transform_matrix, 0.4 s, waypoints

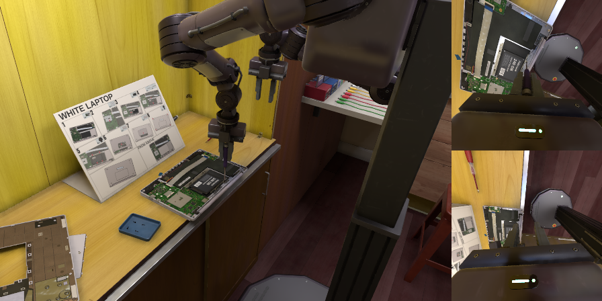R 322 -172 1047, 1 -1 -100, -99 -16 0, 32. L 368 -21 880, -1 0 -100, -95 -31 1, 15. Base. Camera -99 800 1501, 42 -73 -54, -85 -52 5
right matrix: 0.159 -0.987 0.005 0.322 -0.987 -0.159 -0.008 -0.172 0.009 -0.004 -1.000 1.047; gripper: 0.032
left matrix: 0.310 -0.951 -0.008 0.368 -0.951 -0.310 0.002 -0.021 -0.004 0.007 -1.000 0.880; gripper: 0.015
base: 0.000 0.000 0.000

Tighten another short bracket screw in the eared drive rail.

right matrix: 0.159 -0.987 0.005 0.322 -0.987 -0.159 -0.009 -0.172 0.010 -0.003 -1.000 1.047
left matrix: 0.908 -0.419 -0.003 0.366 -0.419 -0.908 0.002 -0.022 -0.003 0.000 -1.000 0.880; gripper: 0.000
